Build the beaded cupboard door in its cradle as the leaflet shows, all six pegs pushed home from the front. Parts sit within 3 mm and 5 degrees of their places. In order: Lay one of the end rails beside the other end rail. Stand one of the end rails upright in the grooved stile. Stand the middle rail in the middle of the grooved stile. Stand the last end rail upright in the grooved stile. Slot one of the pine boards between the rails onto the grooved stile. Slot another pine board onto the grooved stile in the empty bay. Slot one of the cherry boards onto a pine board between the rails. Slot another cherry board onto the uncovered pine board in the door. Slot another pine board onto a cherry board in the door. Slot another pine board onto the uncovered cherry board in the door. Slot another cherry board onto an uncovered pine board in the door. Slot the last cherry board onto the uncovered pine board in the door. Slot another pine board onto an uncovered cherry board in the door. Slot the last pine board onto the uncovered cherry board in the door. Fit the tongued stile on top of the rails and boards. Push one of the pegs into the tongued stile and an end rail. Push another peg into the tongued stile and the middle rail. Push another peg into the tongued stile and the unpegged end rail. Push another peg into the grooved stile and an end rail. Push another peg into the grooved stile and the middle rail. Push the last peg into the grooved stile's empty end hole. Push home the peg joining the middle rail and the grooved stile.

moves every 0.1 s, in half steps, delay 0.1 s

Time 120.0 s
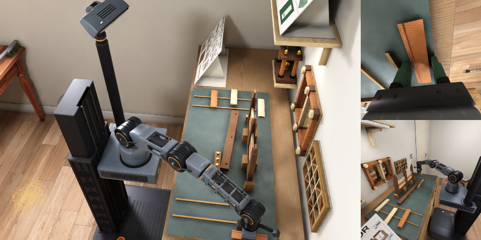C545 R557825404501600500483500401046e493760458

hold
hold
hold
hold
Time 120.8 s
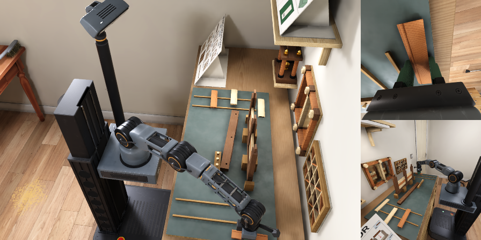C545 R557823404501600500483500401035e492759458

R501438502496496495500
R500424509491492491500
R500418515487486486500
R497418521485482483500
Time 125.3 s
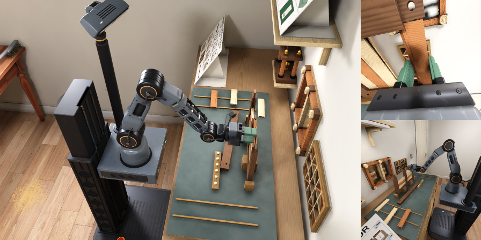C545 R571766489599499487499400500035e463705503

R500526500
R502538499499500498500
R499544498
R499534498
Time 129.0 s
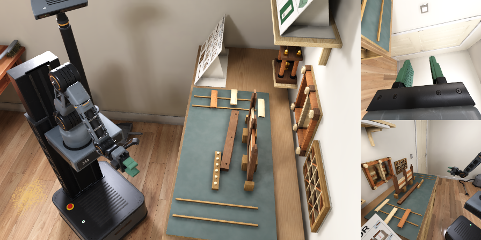C545 R436776452570498429499400501039e368704519

B463502462
B472501473
R503500499 B481501481
R504502500 B490501489
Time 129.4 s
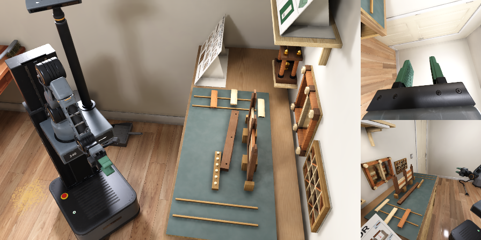C545 R415776454562498422499400502039e356704527

B497501498
B500501506
B500501513
B500501520
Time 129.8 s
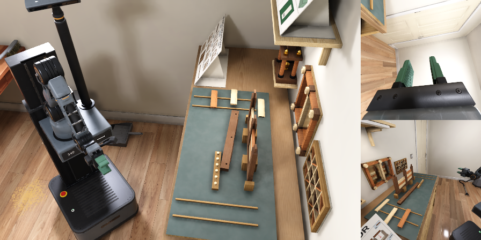C545 R415776455562499422499400501039e357704528

R502500501 B500501529
R502500501 B500501536
B500501543
B500501549
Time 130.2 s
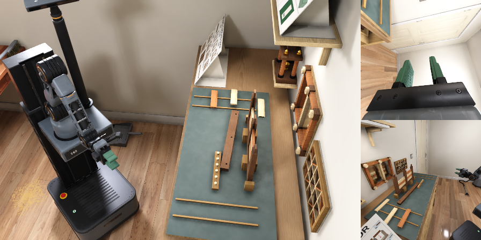C545 R425776464570498428499400501039e360704531

R502500501 B500501555
B500501560
B500501565
B500501569
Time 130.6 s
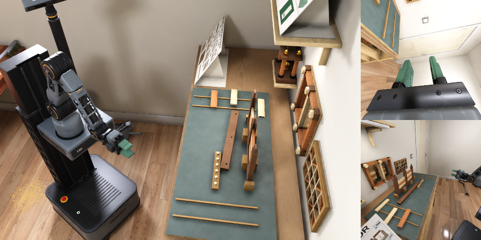C545 R441776482581498442499400501039e365704537

B499501574
B499501577
B499501580
R501500502 B500501581
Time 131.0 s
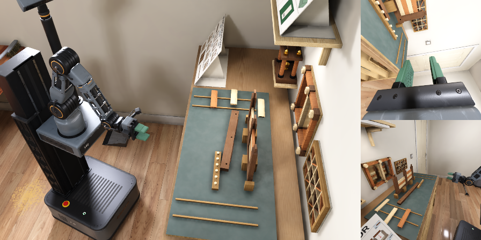C545 R456776510592498462499400501039e370704546

B500501582
B499501582
B498501582
B499501581
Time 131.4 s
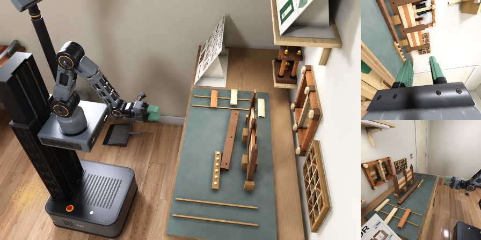C545 R465776543599498486499400501039e372704557

B499501580
B499501576
B499501573
B499501570
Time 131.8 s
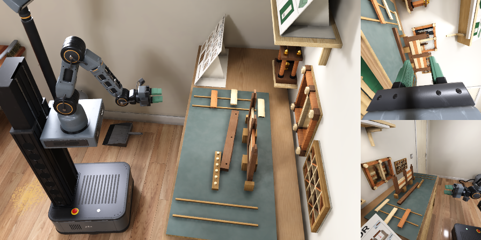C545 R465776576599498510498400500039e372704567

R500500498 B499501566
B499502560
B499502555
B499502548
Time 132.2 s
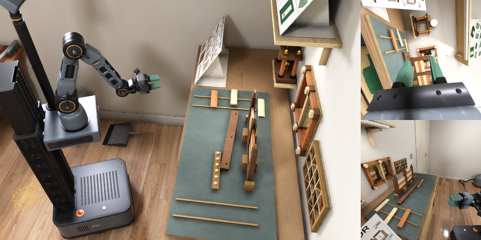C545 R460776599596498527498400500039e371704573

B499502543
B499502536
B500502529
R502500498 B500502521
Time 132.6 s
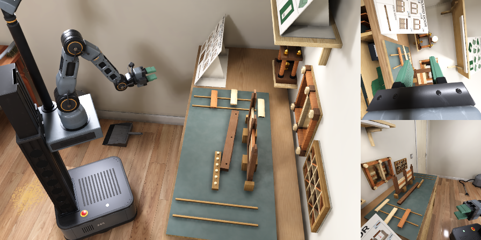C545 R453776618591498541498400500039e368704579

R502500498 B500502513
B500502506
R500500498
hold
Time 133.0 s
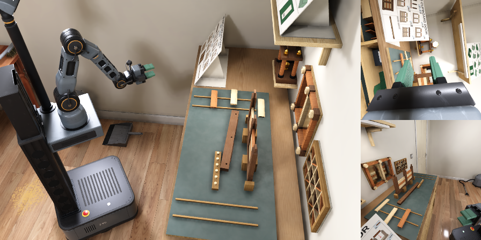C545 R451776622590498544498400500039e368704580

hold
hold
B500500500
B503500497
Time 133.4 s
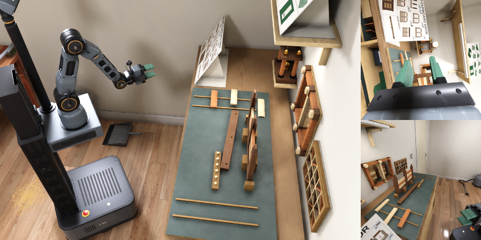C545 R451776621590498544498400500039e368704580

B511500491
B522500481
R504502501 B531499467
B540498454
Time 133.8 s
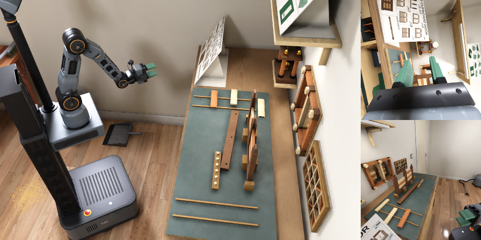C545 R458776623590498543498400500039e376704582

R502500498 B547497448
B554496445
R502500498 B559495442
B563494440
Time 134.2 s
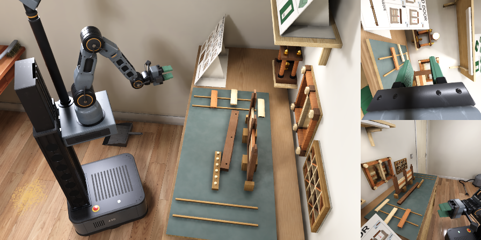C545 R485776613595498531498400500039e400704584

B566494440
B568494442
B568494445
B566494447
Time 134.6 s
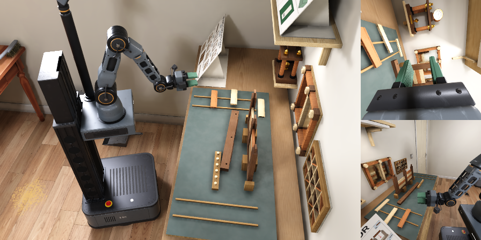C545 R519776595599498513498400500039e431704582

B562495452
B558495457
B552496461
R500500500 B545496467
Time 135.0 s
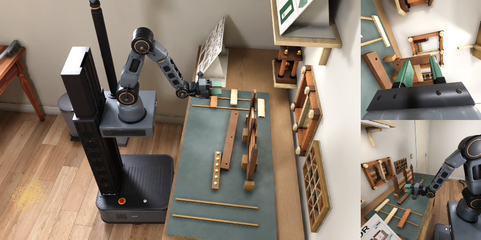C545 R547776574600499497499400500039e457704576

B537497475
B528497482
R497500503 B519498491
R497498503 B509498498
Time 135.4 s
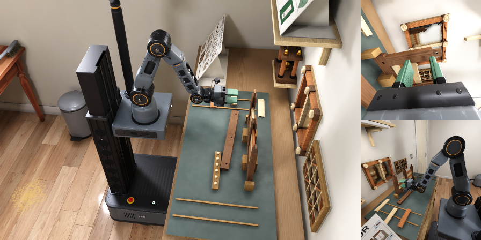C545 R562776561599499488499400501039e470704572

hold
hold
hold
hold
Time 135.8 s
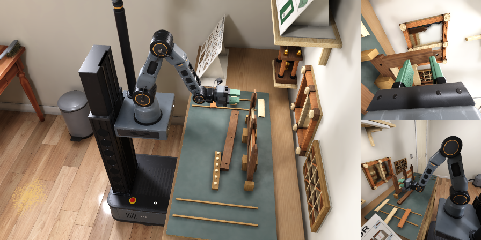C545 R563776563599498489498400501039e470704573

hold
hold
hold
hold
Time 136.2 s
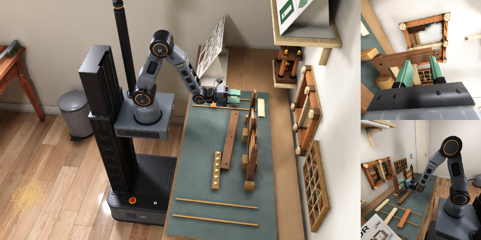C545 R563776562599498488498400501039e470704572

hold
R496496511502498504500 B500500500
R490494522504494509500
R481500537509492520500
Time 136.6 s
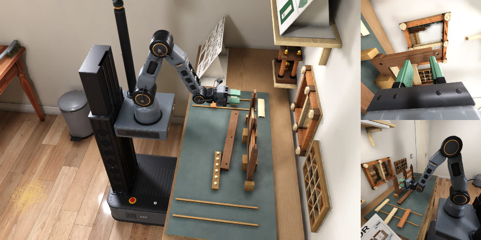C545 R562776563599501490501400500039e467703573

R478510549513490529500
R474520555514488537500
R473530553514488542507
R473536553513490545500
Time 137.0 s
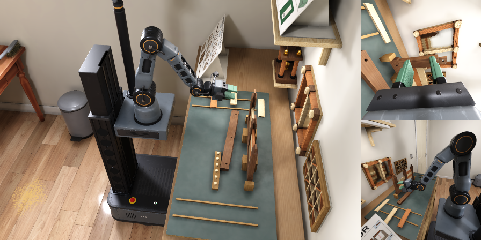C545 R557779574597525498524403491039e455700575

R473538553511492545500
R471538552509492546500
R470540550508492549500
R471540548506494550500
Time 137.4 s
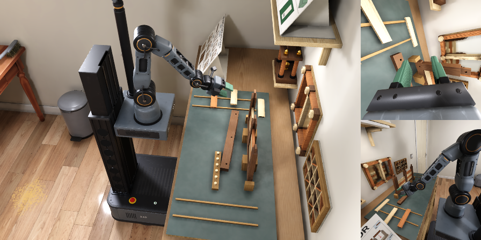C545 R552786584585552506552416486046e450699576

R472542550503494551500
R469544549499494553500
R468542547497496554500
R467544545494498555500
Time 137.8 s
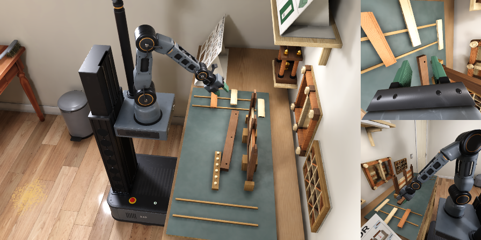C545 R545796596554583511584447488046e455700578

R468546542492498556500
R470546537488498553500
R474546531489500549500
R480540520490500537500
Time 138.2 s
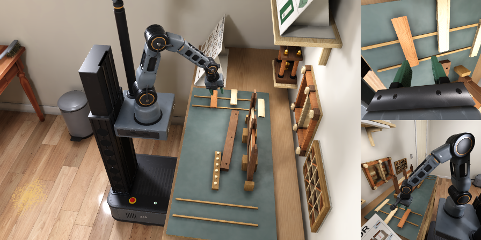C545 R538806605517599504598484491046e469704584

R488528512493500525500
R493514505
hold
R500500500500500500500
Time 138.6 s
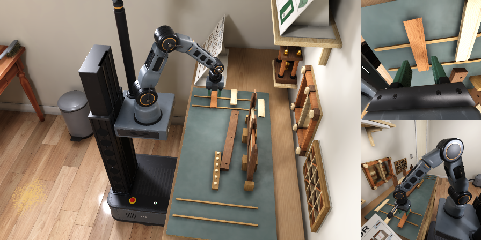C545 R536812608501600500600499491046e474706586

R500500500
hold
R500508500
R500516500
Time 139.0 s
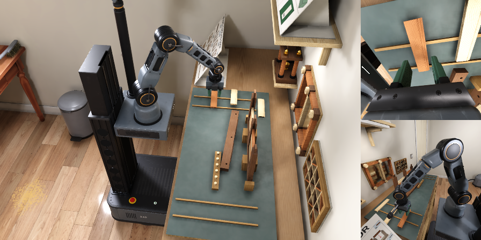C545 R536813608501600500600499491046e475707587

R500528500
R500538500
R499538498
R499530498
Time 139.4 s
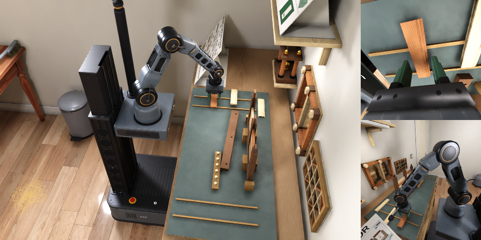C545 R536820608501600500600499491046e479709588

R500520500
R500512500500500500481
R500506500
hold
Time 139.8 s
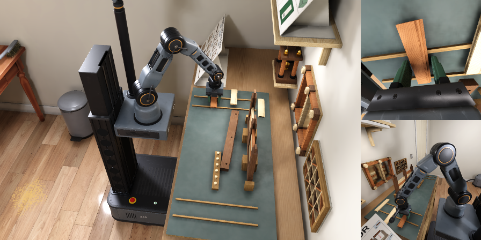C545 R536823608501600500600499491046e481710589

hold
hold
hold
R500498500
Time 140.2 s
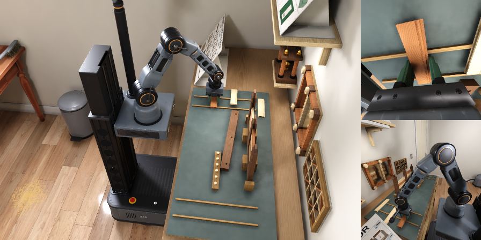C545 R536823608501600500600499491035e481710589

R500490500
R500480500
R502460495502508495500
R508440488504520485500
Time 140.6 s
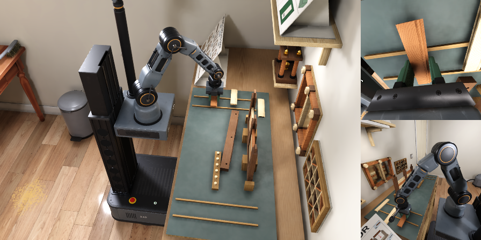C545 R536818607503600501599497489035e478708587

R515426474510540474500
R523420462518562462500
R527422451525576456500
R528430444529582457500
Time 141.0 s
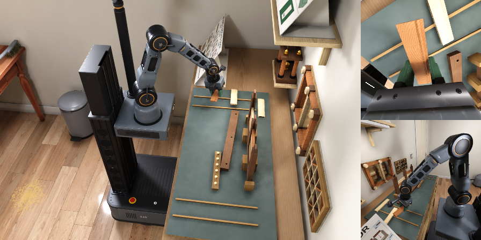C545 R540801599531595506582477447035e461701580

R532434438536584458500
R531436436541580458500
R528440440544572461500
R527446442546566465500
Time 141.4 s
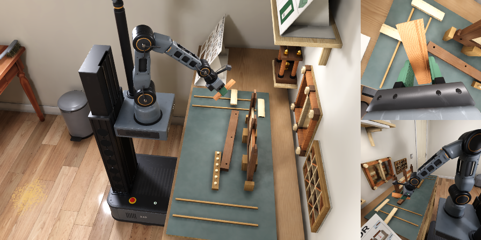C545 R547787586562578505528484405035e447699576

R529446437549564463500
R531440432557564460500
R532440429561560460500
R530444430561552460500
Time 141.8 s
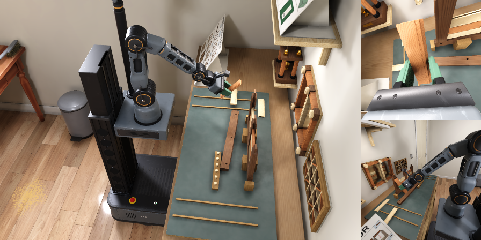C545 R553774572583555499482525405035e442699575

R530446430563546459500
R534442424570544456500
R540440421578540453500
R545442419581532451500
